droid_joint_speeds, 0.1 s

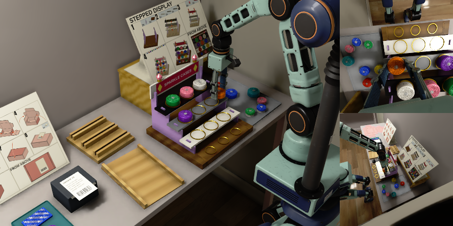R joints 14 21 3 109 -1 50 -21, 470 -93 163, -1 0 -100, -18 98 0, 54. Torso joints 346. Base. Camera -464 1112 1206, 56 -56 -61, -71 -70 -1

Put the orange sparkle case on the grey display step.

[-0.35, 0.07, -0.06, -0.05, 0.06, 0.02, 0.95, 0.64, 0.000, 0.000, 0.000, 0.00]
